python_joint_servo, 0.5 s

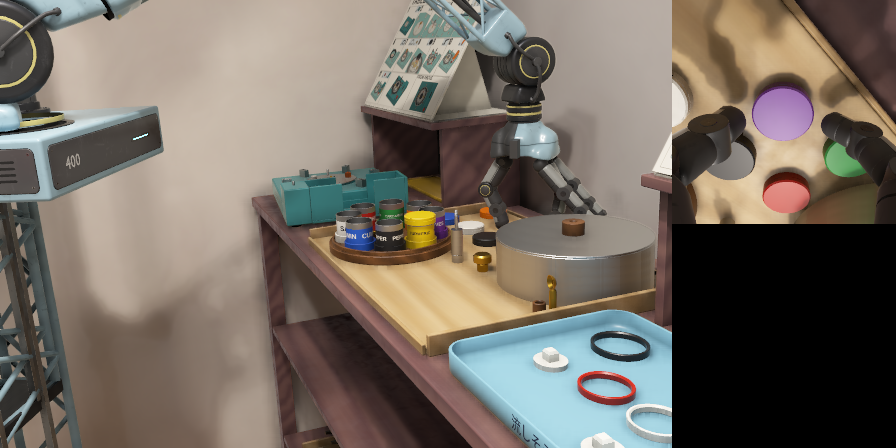R joints -33 60 -8 74 9 46 42, 776 387 45, 0 0 -100, 94 -33 0, 60, tips 0 -43 176, 30 122 159, 0 41 178, -30 123 159. Torso joints 562. Camera 700 -925 402, -20 95 -26, 98 18 -7
arm.servo_j([-0.574, 1.053, -0.134, 1.298, 0.162, 0.799, 0.733])
arm.gripper.move(0.060)
arm.move_thumb(0.000, -0.043, 0.176)
arm.move_index(0.030, 0.122, 0.159)
arm.move_middle(0.000, 0.041, 0.178)
arm.move_ring(-0.030, 0.123, 0.159)
torso.move(0.562)

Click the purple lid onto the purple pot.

arm.servo_j([-0.573, 1.073, -0.132, 1.292, 0.163, 0.785, 0.733])
arm.gripper.move(0.040)
arm.move_thumb(0.000, -0.031, 0.176)
arm.move_index(0.030, 0.125, 0.157)
arm.move_middle(0.000, 0.029, 0.178)
arm.move_ring(-0.030, 0.125, 0.157)
